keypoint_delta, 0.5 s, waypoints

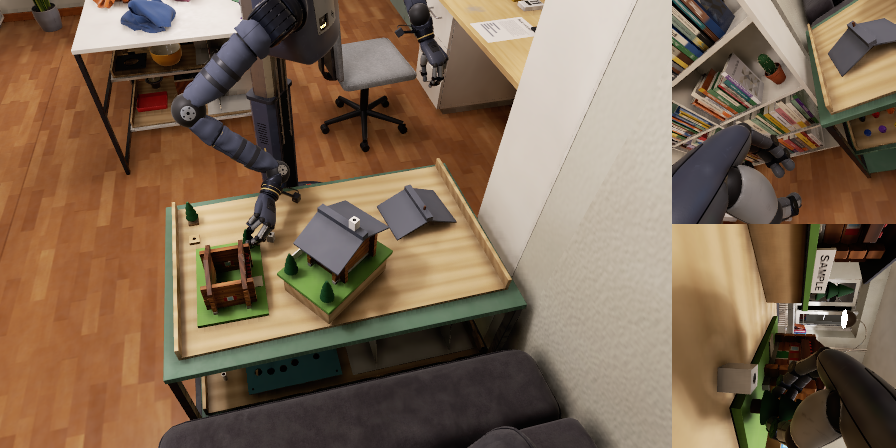R -262 1084 923, -68 59 -45, 41 -21 -89, 21, tips 15 27 124, 24 61 125, 6 65 125, -10 43 55, -22 42 51. L 327 927 1528, 0 100 0, -57 0 82, 24, tips 15 -27 124, 24 -66 125, 6 -66 125, -10 -40 66, -21 -39 60. Base. Camera 1144, 0 74 67, 100 1 0

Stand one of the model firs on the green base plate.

R500501500497502506503499494t500496500i500504500m500504500r500500500l501500500 L500500500498500504503500496t500500500r500500500l501500499 B500500500
